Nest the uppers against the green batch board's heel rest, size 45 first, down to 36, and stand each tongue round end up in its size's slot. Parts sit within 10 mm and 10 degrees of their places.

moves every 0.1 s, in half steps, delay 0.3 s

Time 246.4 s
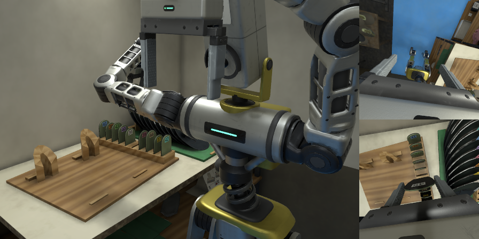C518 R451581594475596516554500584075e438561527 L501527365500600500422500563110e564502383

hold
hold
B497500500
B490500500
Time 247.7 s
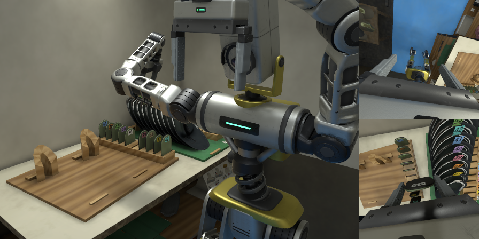C518 R465578611475596516554500584075e452558544 L514527382500600500422500563110e578502399

B430500500
B429500500
B429500500
B430500499
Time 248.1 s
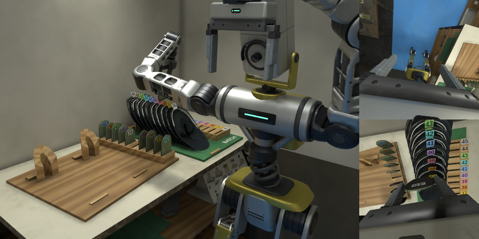C518 R483578632475596516554500584075e470558565 L532527403500600500422500563110e595502421

B433500499
B436500500
B440500500
B446500500
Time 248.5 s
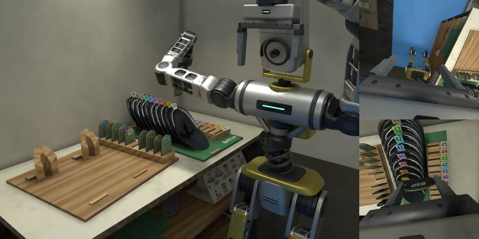C518 R503578656475596516554500584075e489558589 L551527427500600500422500563110e614502445

B452500500
B459500500
B466500500
B474500500
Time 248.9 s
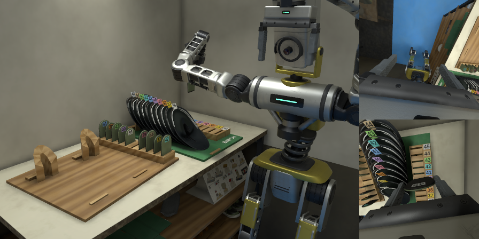C518 R519578677475596516554500584075e506558610 L568527448500600500423500563110e631502465

B482500500
B491500500
hold
hold
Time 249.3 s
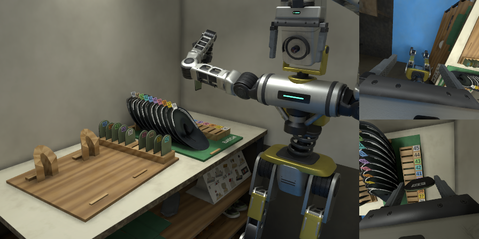C518 R529578689475596516554500584075e515558622 L578527460500600500422500563110e641502477

hold
hold
R497502501
R484508502503502503500e491500490
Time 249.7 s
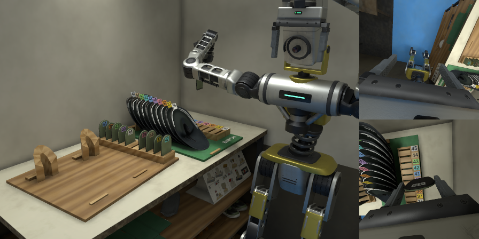C518 R530578690475596516554500584075e517558623 L579527461500600500422500563110e642502478

R471514502506502507500
R455524504509502510500
R434536506511504516500
R418544508514506519500
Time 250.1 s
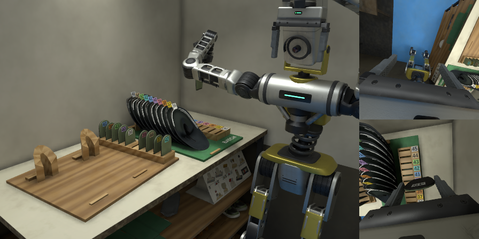C518 R529578690474595517555500584075e516559622 L579527461500600500422500563110e642502478

R409550508515508522500
R405552509516508522500
R405550509516506522500
R412554507515506520500
